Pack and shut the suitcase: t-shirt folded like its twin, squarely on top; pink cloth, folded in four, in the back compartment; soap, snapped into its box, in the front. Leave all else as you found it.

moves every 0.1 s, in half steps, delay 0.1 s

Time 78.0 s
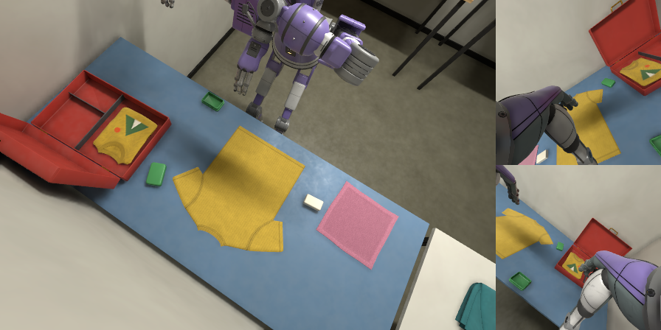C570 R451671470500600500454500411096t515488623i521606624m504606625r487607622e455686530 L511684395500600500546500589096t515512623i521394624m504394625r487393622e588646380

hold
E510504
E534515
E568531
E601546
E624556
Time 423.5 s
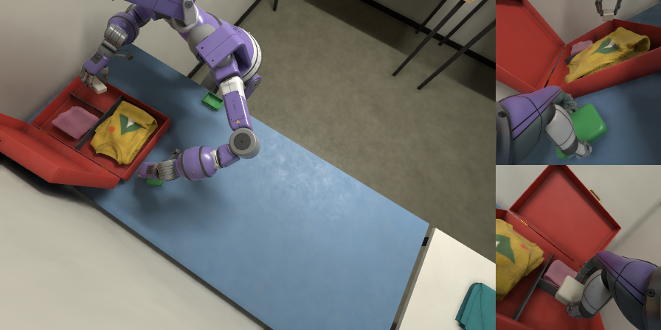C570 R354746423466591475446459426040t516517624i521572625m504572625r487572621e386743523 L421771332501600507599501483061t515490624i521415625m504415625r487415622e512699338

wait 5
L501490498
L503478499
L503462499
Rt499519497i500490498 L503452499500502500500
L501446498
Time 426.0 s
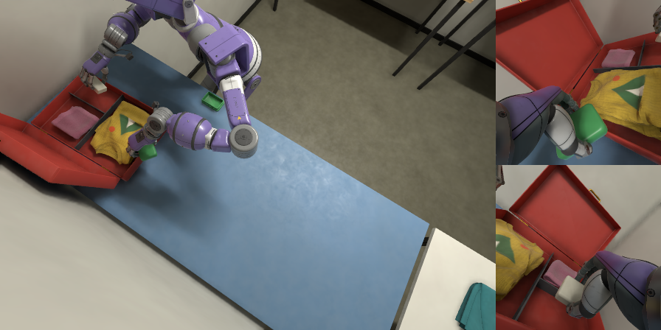C570 R354746423466591475446459426040t515517625i521572625m504572625r487572621e386743523 L414745354497600506592500540061t515490624i521415625m504415625r487415622e511693337

L494500515
L497500505500498500500
L500500500
hold
hold
B494500504
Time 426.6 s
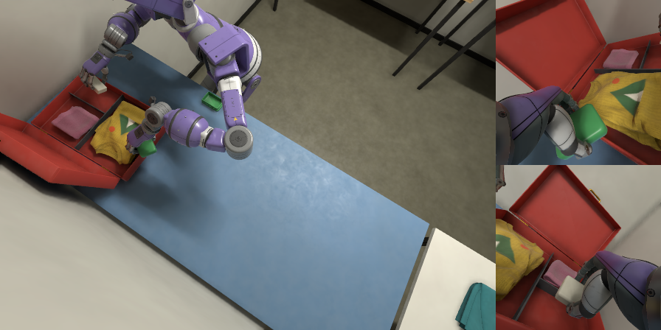C570 R354746423466591475446459426040t515517625i521572625m504572625r487572621e386743523 L413745356497600506590500545061t515491624i521415625m504415625r488415622e507694336

B484500511
B471500519
B460499527
B450499533
B443498538
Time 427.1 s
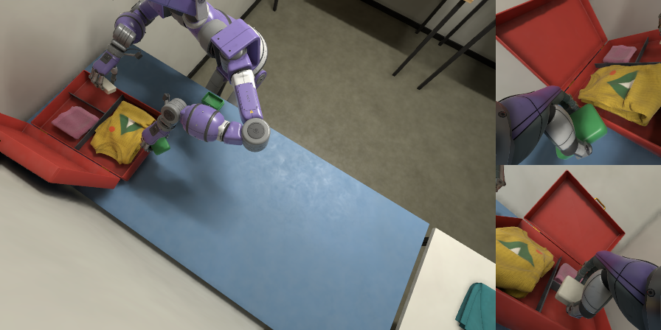C570 R367746424468591473450459423040t515517625i521572625m504572625r487572621e391743525 L429745360497600506587500550061t515491624i521415625m504415625r488415622e521694344

B437498542
B432497546
B430497547
B430497547
B433497545
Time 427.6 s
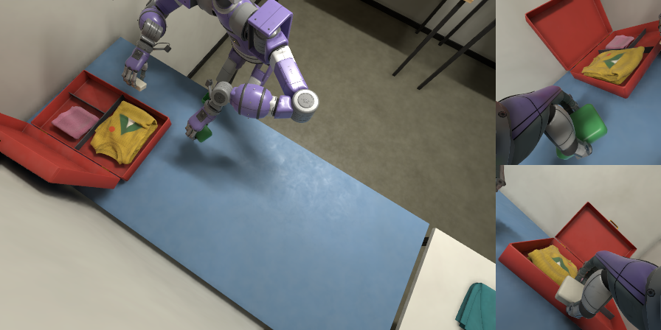C570 R400746430472591468463459417040t515517625i521572625m504572625r487572621e407743532 L471745377496600506578500563061t515491624i521415625m504415625r488415622e563694374

B438497542
B445498537
B454499531
Lt501481498i499510500 B463499525
B473499518
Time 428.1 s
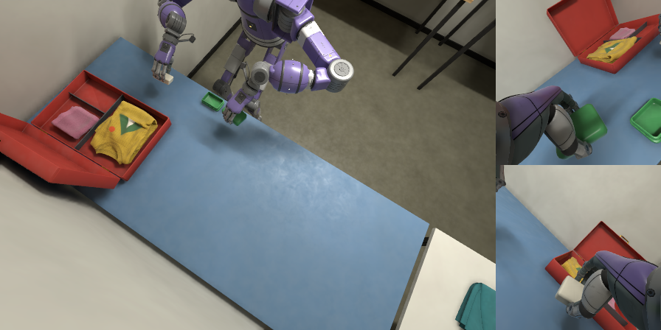C570 R426746439477590464475459412040t515517625i521572625m504572625r487572621e421743542 L504745396495600505569500573061t515491624i521415625m504415625r488415622e598694407

B485500510
hold
hold
hold
hold
